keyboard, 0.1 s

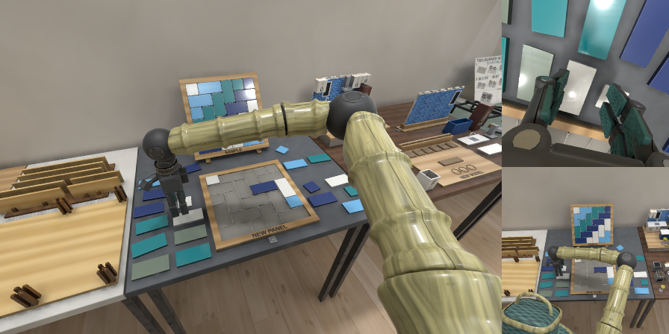R -237 558 499, 0 100 0, -36 0 93, 56. Base. Camera 622, 0 63 78, 100 0 0

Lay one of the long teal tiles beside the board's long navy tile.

> a20 f3 s8
